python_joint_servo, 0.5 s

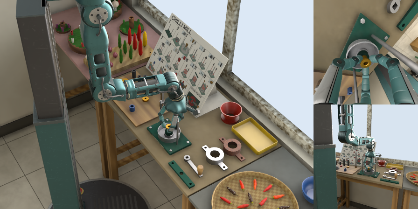R joints -7 -6 95 7 -67 161, 339 31 62, -26 -13 -96, -87 -39 29, 20, tips 0 -17 152, 17 10 152, -16 9 152. Torso joints 791. Base. Camera 38 -1448 1590, 12 72 -68, 99 -17 0
arm.servo_j([-0.124, -0.105, 1.660, 0.119, -1.167, 2.815])
arm.gripper.move(0.020)
arm.move_thumb(0.000, -0.017, 0.152)
arm.move_index(0.017, 0.010, 0.152)
arm.move_middle(-0.016, 0.009, 0.152)
torso.move(0.791)
base.move(0.000, 0.000, 0.000)

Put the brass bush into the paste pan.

arm.servo_j([-0.124, -0.107, 1.659, 0.119, -1.165, 2.815])
arm.gripper.move(0.033)
arm.move_thumb(0.000, -0.026, 0.152)
arm.move_index(0.023, 0.013, 0.152)
arm.move_middle(-0.023, 0.013, 0.152)
